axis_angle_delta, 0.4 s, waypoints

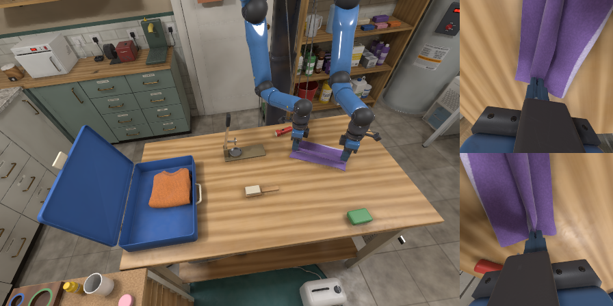R 501 -96 35, 11 -4 -99, 87 -49 12, 2. L 610 100 35, 10 -5 -99, -87 49 -12, 3. Base. Camera 1171 -444 837, -66 2 -75, 13 99 -8

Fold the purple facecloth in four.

right position: -1.7 0.8 1.9; rotation: -0.18 -0.98 0.13 5.3; gripper: 0.1
left position: -1.9 1.1 2.0; rotation: -0.53 -0.83 0.17 5.1; gripper: 0.1
base: 0.0 0.0 0.0
